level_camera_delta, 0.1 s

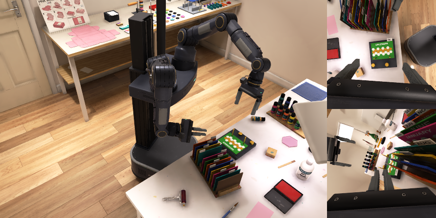R 206 933 935, 97 23 12, -14 84 -52, 10. L 413 829 1011, -22 94 -26, -45 14 88, 110. Base. Camera 1826, 0 64 77, 100 0 0

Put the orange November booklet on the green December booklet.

R491482465477483506500 L500500500500500500500 B500500500
